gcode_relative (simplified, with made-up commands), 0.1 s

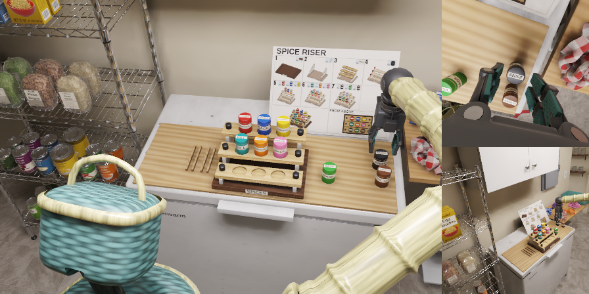R 763 -584 105, -1 0 -100, -12 -99 0, 56. Camera -277 -271 1077, 72 14 -68, 11 -99 -8

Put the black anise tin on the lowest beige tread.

G91 G1 X-0.5 Y0.6 Z-6.6 A-0.1 B-0.5 C0.5 S55.5
